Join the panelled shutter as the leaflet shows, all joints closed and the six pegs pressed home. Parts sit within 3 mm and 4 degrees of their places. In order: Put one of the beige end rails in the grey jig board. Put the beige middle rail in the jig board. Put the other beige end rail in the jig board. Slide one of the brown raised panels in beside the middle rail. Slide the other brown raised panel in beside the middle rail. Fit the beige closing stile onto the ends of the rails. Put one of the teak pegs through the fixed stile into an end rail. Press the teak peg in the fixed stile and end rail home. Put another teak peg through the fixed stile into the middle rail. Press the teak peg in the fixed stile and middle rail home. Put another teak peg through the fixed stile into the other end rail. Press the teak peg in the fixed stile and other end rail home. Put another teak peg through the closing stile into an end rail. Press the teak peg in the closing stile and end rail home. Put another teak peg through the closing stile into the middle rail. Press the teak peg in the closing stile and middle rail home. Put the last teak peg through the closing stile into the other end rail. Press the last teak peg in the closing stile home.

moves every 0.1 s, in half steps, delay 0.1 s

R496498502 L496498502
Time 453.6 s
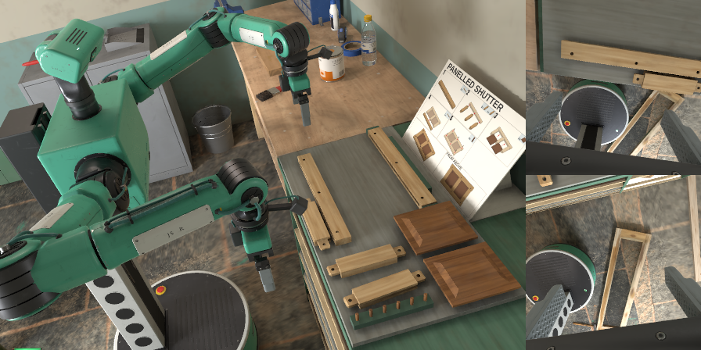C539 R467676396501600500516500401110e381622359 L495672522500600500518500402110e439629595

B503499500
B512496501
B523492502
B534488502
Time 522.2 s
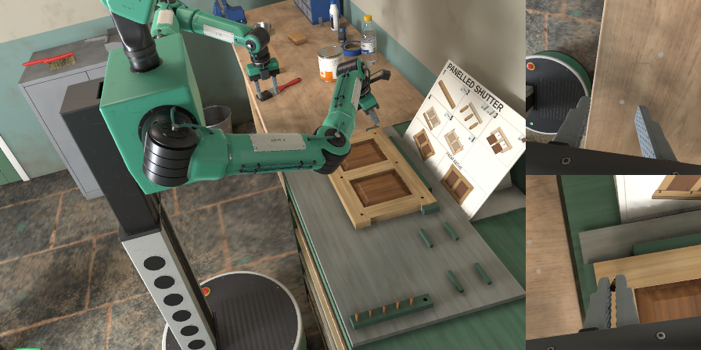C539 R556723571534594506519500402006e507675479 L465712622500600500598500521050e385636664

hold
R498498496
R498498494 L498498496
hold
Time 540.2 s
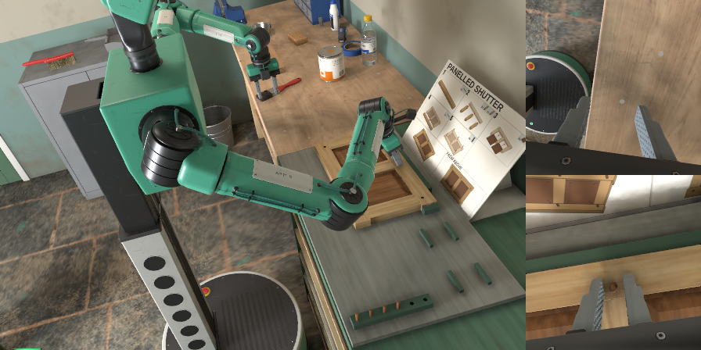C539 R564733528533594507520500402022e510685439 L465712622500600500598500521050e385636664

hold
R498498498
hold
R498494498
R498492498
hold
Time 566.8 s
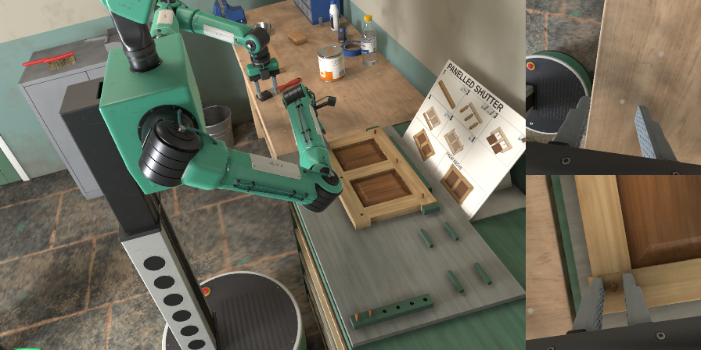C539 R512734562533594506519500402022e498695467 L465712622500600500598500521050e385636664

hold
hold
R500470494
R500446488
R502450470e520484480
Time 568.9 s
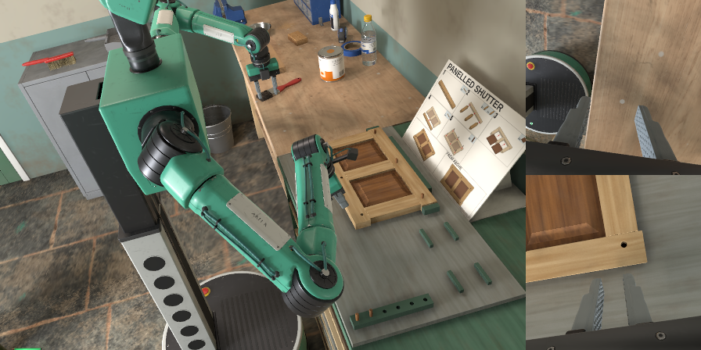C539 R516723477534594507519500402022e488684385 L465712622500600500598500521050e385636664

R505500392
R505498392
R505498392
R505498390
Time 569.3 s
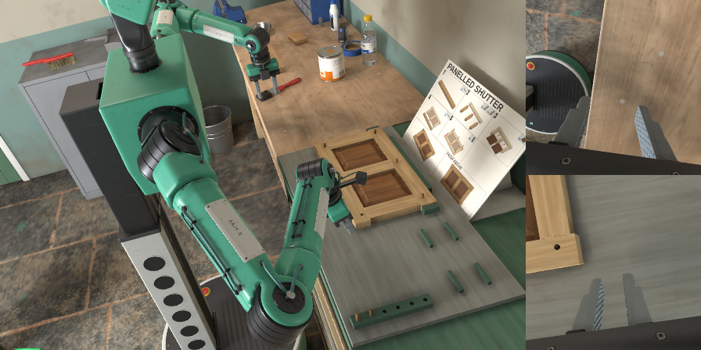C539 R517723453534594507519500402022e474669363 L465712622500600500598500521050e385636664

R505498392
R505498390
R505498392
R505496394
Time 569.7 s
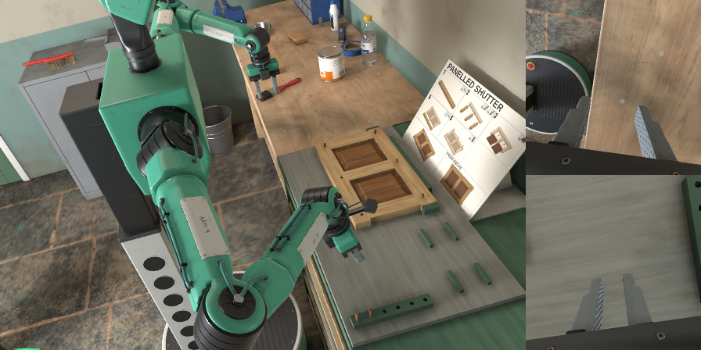C539 R518723429534594506519500402022e457650349 L465712622500600500598500521050e385636664

R505498394
R503500396
R503502404500500502500
R503514430
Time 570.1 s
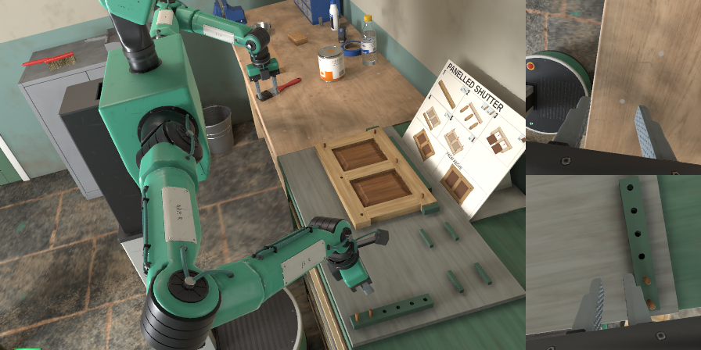C539 R520723406534594506519500402022e443632344 L465712622500600500598500521050e385636664

R501532456500500500500
R502542478
R502540494
R498524500
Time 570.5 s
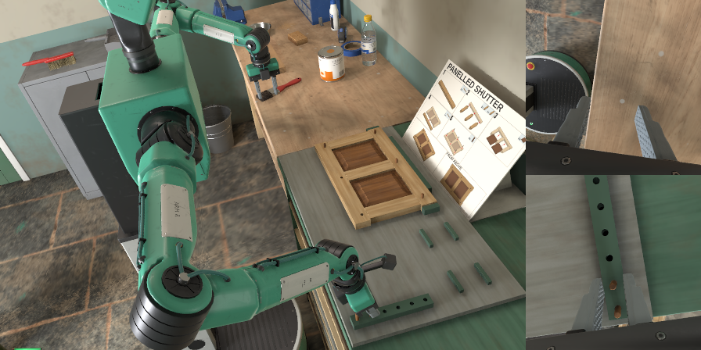C539 R521730398533594507520500402022e441629344 L465712622500600500598500521050e386636664

hold
hold
R498498500
hold
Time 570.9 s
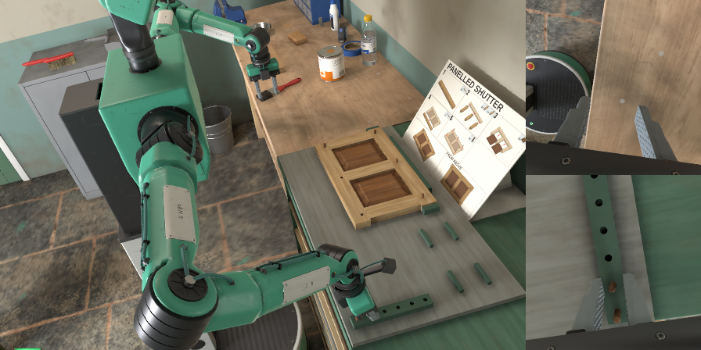C539 R520732398533594507520500402022e442631344 L465712622500600500598500521050e385636664

R498502502
R496502504502500498478
R496502502
hold
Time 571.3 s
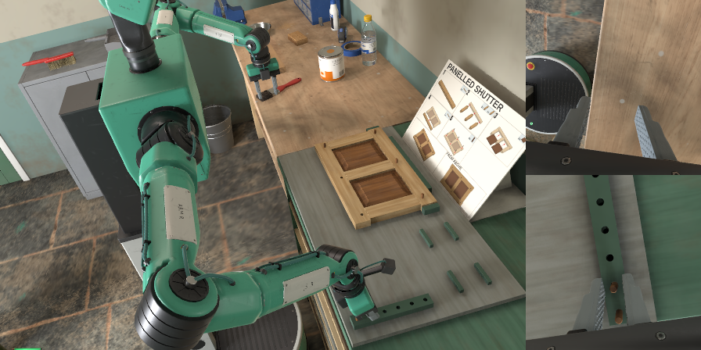C539 R520733399534594507520501402010e442631344 L465712622500600500598500521050e385636664

hold
R500496500
R500482500
R498466500
R498454504
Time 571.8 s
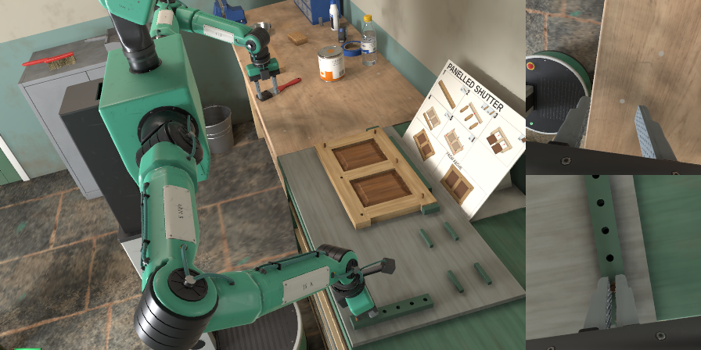C539 R520732398534594507520501402006e442630344 L465712622500600500598500521050e385636664

R496450514
R498456536
R497468560
R499482584
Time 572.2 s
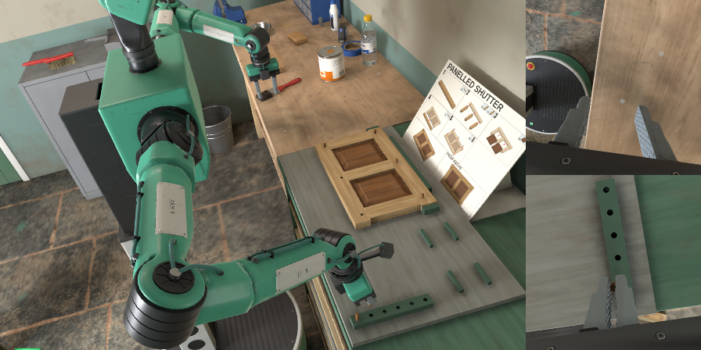C539 R520723401534594507519500402006e440627344 L465712622500600500598500521050e385636664

R499494600
R497502606
R497502606e570590529
R497500606e578586541
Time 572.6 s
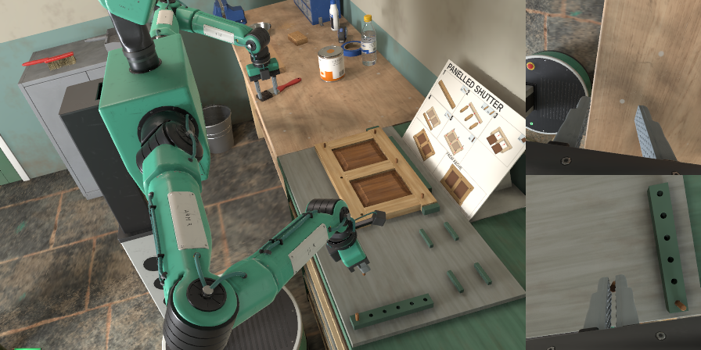C539 R520720423534594507520501402006e450642346 L465712622500600500598500521050e386636664

R497500606
R497502608
R497502608
R497500606
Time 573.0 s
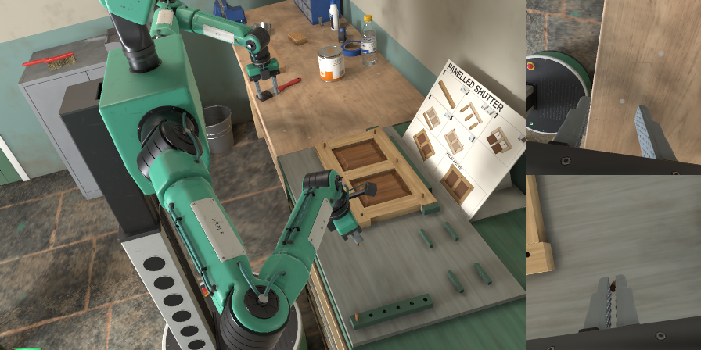C539 R520721446534594507520501402006e467661356 L465712622500600500598500521050e385636664

R497500606
R497500606e573564597
R497500604e567554601
R495502606500500500500e561548605
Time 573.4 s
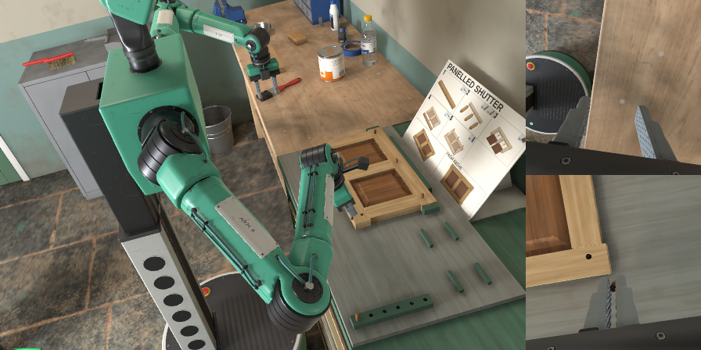C539 R520721470534594507519501402006e484678375 L465712622500600500598500521050e385636664

R495502604
R497500604
R497500606
R497500604
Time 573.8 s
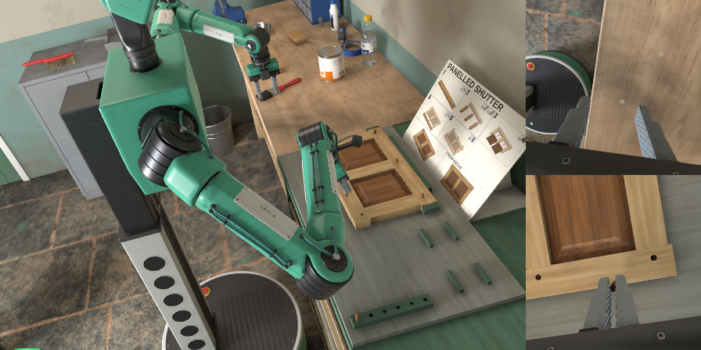C539 R520722494534594507519500402006e496687399 L465712622500600500598500521050e385636664

R497500600e531514606
R497500584
R497500562
R496498532
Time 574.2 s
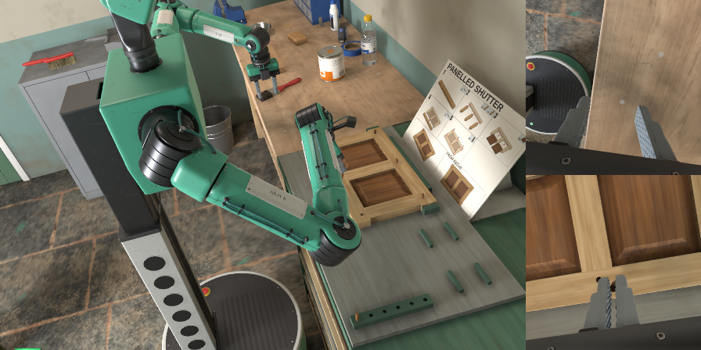C539 R520722516534594507519500402006e503692421 L465712622500600500598500521050e385636664

R498498508
hold
hold
hold
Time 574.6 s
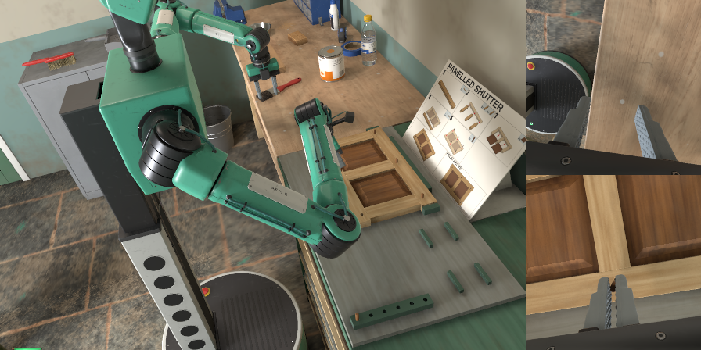C539 R520722520534594507519500402006e503692426 L465712622500600500598500521050e385636664

hold
R498514498
R498530496500500498500
R498530496
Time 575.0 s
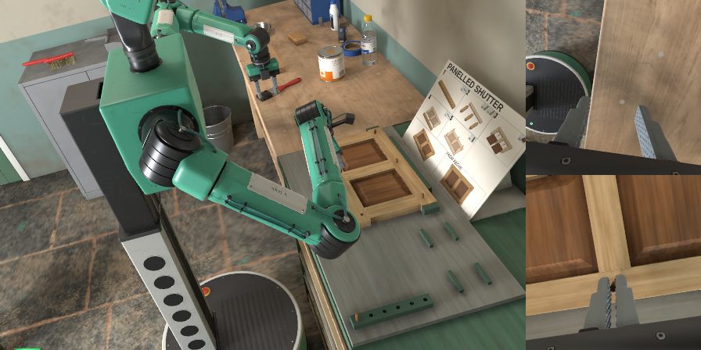C539 R520725520534594507519500402006e503693425 L465712622500600500598500521050e385636664

R498524496
R498524498
R498524498500500500516
R498516498
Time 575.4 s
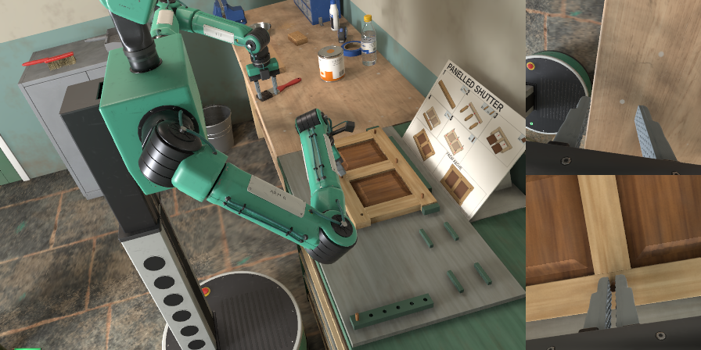C539 R520731520534594507519500402006e501695424 L465712622500600500598500521050e385636664

hold
hold
R498496498
R500486496
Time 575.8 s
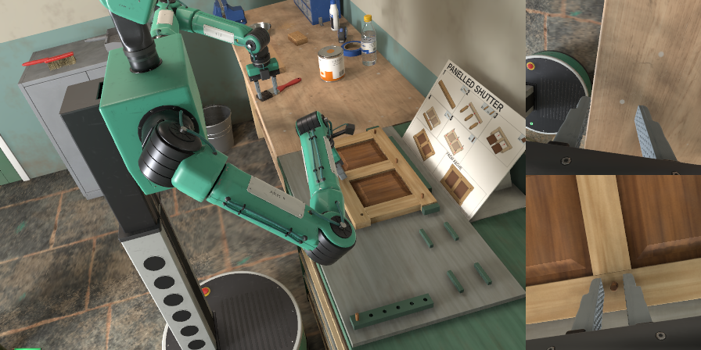C539 R520732520534594507519500402022e500696424 L465712622500600500598500521050e385636664

R500476490
R498482480500500502500e506486484
R496494472
R498504478
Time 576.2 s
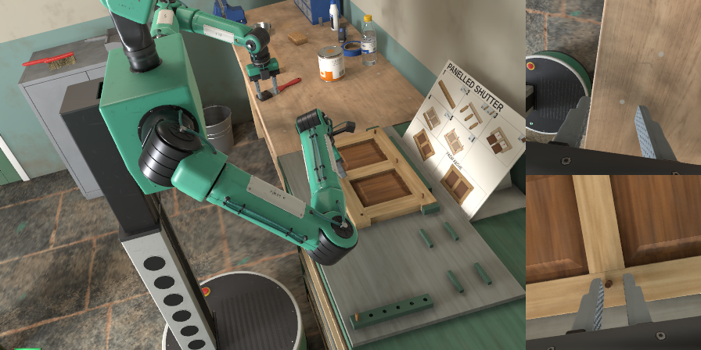C539 R520729517534594507519500402022e501694423 L465712622500600500598500521050e385636664

R498514490
R502524498
R504528500
R502530498
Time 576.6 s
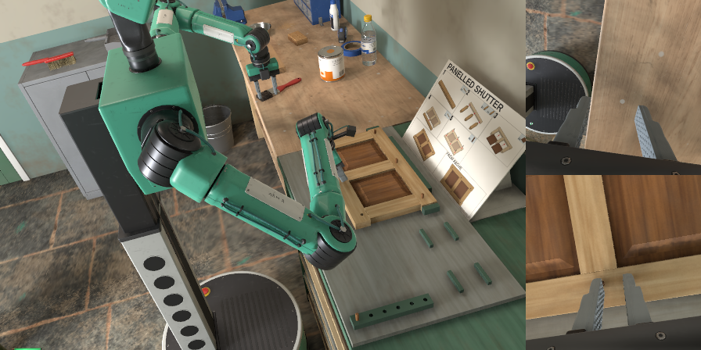C539 R520731516534594507519501402022e500694420 L465712622500600500598500521050e385636664

R502524496
R498506498
R496488500
R494484514
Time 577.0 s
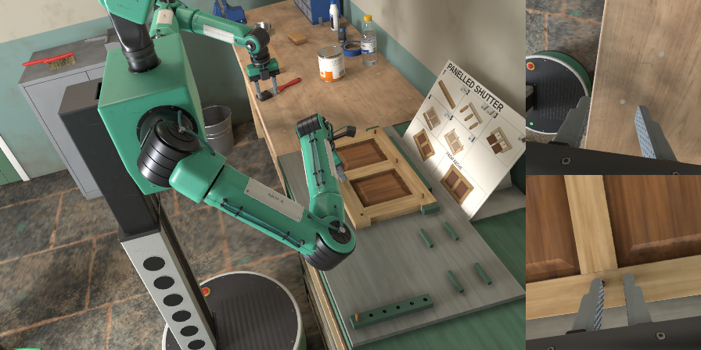C539 R520731516534594508519501402022e500695420 L465712622500600500598500521050e386636664

R494490524
R496508518
R500522504
R500520498
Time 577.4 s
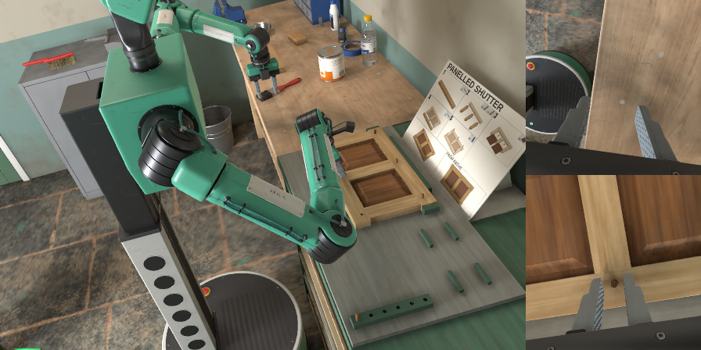C539 R520731520534594507519500402022e500695424 L465712622500600500598500521050e385636664

R500508498
hold
R498498498
R498498498500500500478
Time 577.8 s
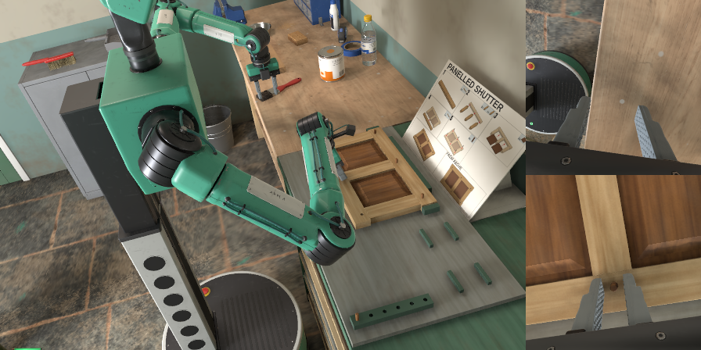C539 R520733520533594507519500402022e500696424 L465712622500600500598500521050e385636664

hold
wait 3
R498496498
R500494498
hold
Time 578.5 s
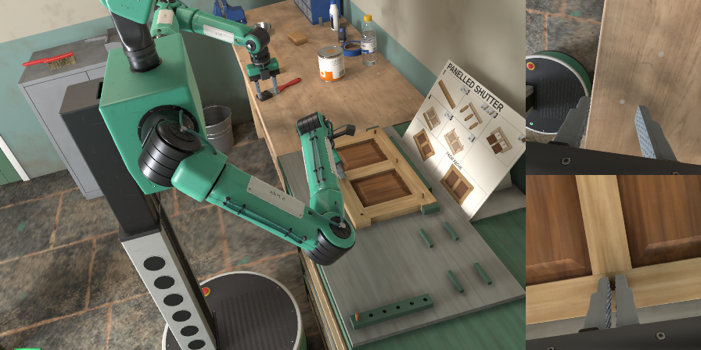C539 R520733520533594507519500402006e500696424 L465712622500600500598500521050e385636664

hold
R498496498
R498498498502500498516
R498500498
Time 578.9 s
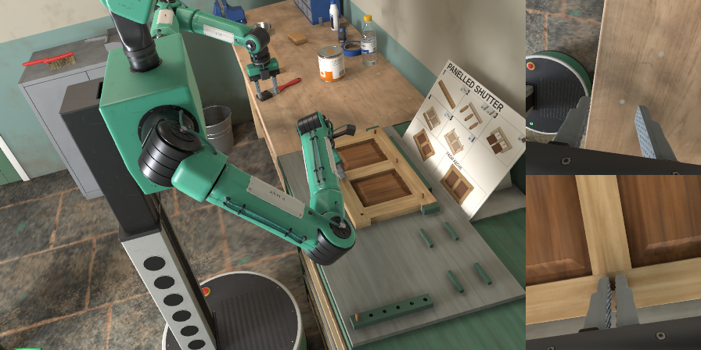C539 R520733520533594507519500402009e500696424 L465712622500600500598500521050e385636664

hold
hold
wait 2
R498470494e514484502
R498446490
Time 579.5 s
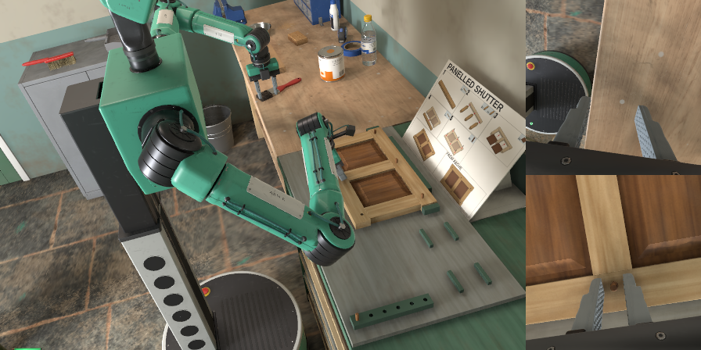C539 R520733520534594507519501402022e499696424 L465712622500600500598500521050e385636664

R498452472
R495470450
R495484422
R493494402
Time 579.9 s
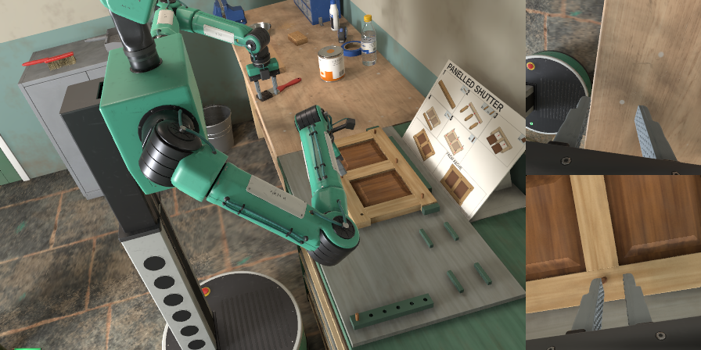C539 R519724514534594507520501402022e501692419 L465712622500600500598500521050e385636664

R493498394e471478396
R493498396e467470396
R493500394e459466396
R491500394e451462399
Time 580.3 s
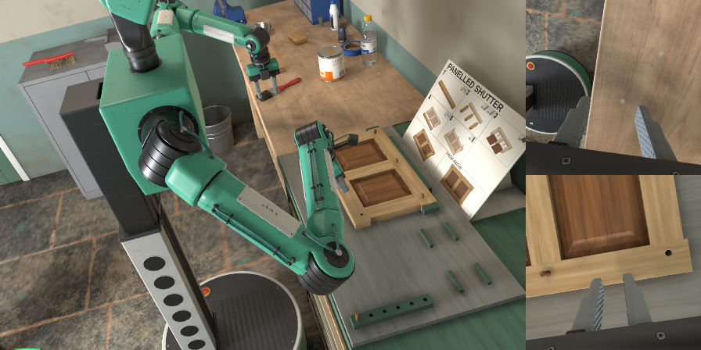C539 R518723492534594508519501402022e495688397 L465712622500600500598500521050e385636664

R491498396e447454401
R493498396
R493500394
R493500394
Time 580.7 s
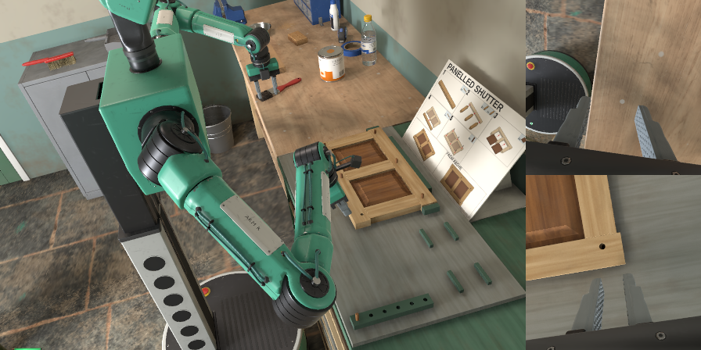C539 R517723473534594507520501402022e482678374 L465712622500600500598500521050e385636664

R493498396
R493498396
R491498396
R491498394
